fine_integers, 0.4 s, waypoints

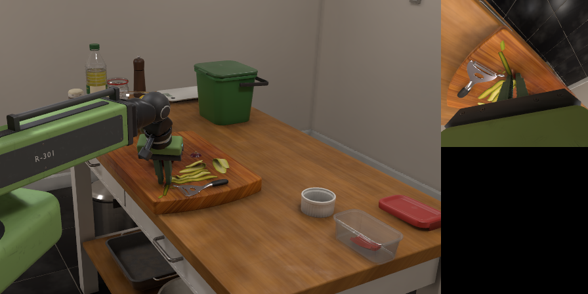R 203 598 957, -7 40 -91, -98 -18 0, 10. Camera 719 -694 1585, -25 90 -36, 96 28 2
20254,59821,95731,-21748,18207,4629,1029

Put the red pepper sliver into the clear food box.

20253,59834,95713,-21757,18216,4623,728
